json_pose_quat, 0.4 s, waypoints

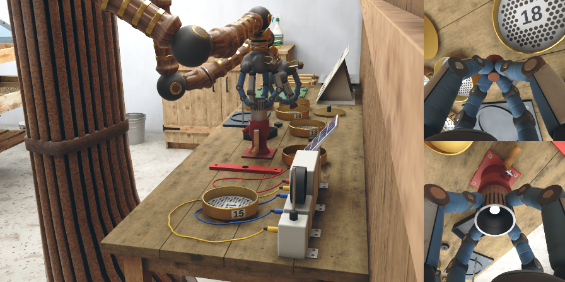R 432 318 190, 0 0 -100, -100 -4 0, 52, tips 0 -35 177, 36 -1 178, 1 37 178, -35 0 178. L 416 674 128, 27 34 -90, 60 -79 -12, 11, tips 0 15 178, 15 0 178, 0 -15 179, -15 0 178. Camera 1098 -1181 555, -48 83 -29, 87 49 -4
{"right": {"position": [0.432, 0.318, 0.190], "rotation": [0.000, 0.721, -0.693, -0.002], "gripper": 0.052, "thumb": [0.000, -0.035, 0.177], "index": [0.036, -0.001, 0.178], "middle": [0.001, 0.037, 0.178], "ring": [-0.035, 0.000, 0.178]}, "left": {"position": [0.416, 0.674, 0.128], "rotation": [0.125, -0.928, -0.299, -0.186], "gripper": 0.011, "thumb": [0.000, 0.015, 0.178], "index": [0.015, 0.000, 0.178], "middle": [0.000, -0.015, 0.179], "ring": [-0.015, 0.000, 0.178]}}

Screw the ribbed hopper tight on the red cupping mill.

{"right": {"position": [0.432, 0.318, 0.191], "rotation": [-0.001, 0.384, -0.923, -0.001], "gripper": 0.038, "thumb": [0.000, -0.018, 0.169], "index": [0.009, 0.000, 0.164], "middle": [0.000, 0.009, 0.164], "ring": [-0.008, 0.000, 0.164]}, "left": {"gripper": 0.001, "thumb": [0.003, -0.006, 0.165], "index": [-0.016, 0.003, 0.157], "middle": [0.001, 0.014, 0.160], "ring": [0.011, -0.001, 0.160]}}
